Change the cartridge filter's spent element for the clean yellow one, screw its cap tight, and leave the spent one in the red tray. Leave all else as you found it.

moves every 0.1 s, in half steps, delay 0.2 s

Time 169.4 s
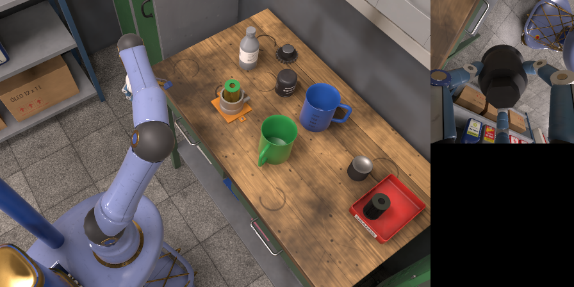C560 R445769451500600500429500430063t500462645i534521646m465521646e467698373

B541520499
B538519498
B534517498
B528514499
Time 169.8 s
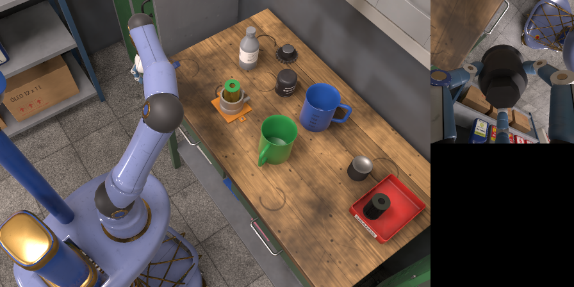C560 R450769469500600500429500430063t500462645i534521646m465521646e472698391

Rt500531488m545478474 B520510500
B511506500
hold
hold
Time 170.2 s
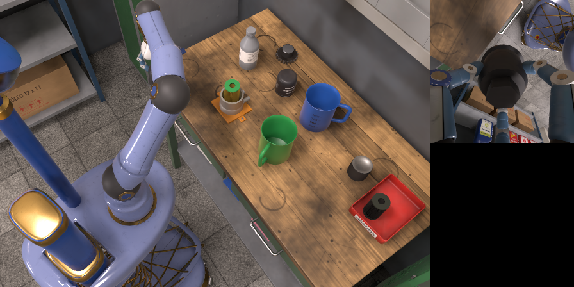C560 R452769479500600499429500430063t500462645i534521646m465521646e474698401

hold
hold
R518498501500498500500
R542498499500494500500
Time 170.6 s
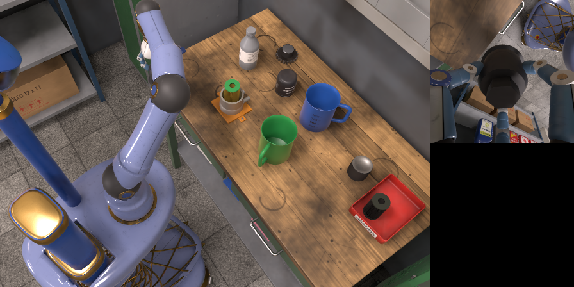C560 R452769479500600500429500430063t500462645i534521646m465521646e474698401

R570498498500490500500
R590498499500488500500
R600498500500488500500
R602498500500486500500
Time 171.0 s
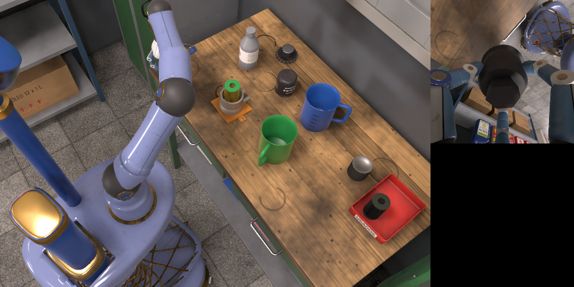C560 R463769479500600500433500426063t500462645i534521646m465521646e477700400

R602498498500486498500
R600500498500488498500
R600500498500488500500
R602498500500486500500
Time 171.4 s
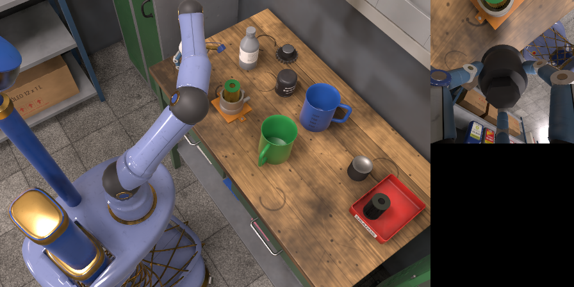C560 R488769479500600500441500419063t500462645i534521646m465521646e487706397

R600498500500486498500
R594500500500488498500
R572510500500490498500e525532510
R544518500
